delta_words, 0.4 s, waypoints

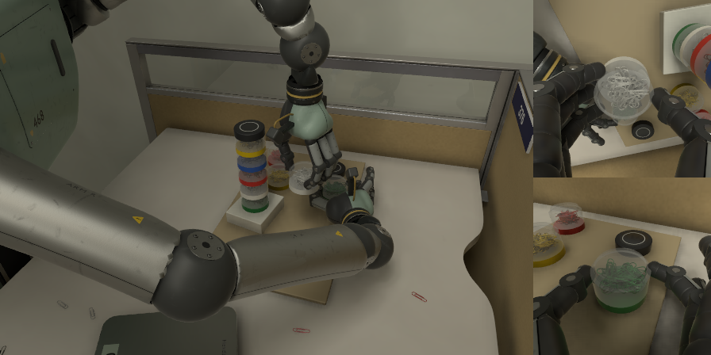R 125 570 742, -11 19 98, 99 -7 12, 51, tips 0 -36 144, 23 78 145, 0 32 146, -23 77 145. L 50 457 648, 1 100 0, -73 1 68, 53, tips 0 37 145, 23 -25 147, 0 -33 146, -23 -25 147. Base. Camera 609, -3 59 81, 100 5 0

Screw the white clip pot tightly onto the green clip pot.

R away 1 tipaway 0 close 14t500530490i500500500m500456480r500500500 L right 31 down 31 away 82 ccw 35 tipleft 1 close 14t500487498i500506498m500506499r500507498 B500500500
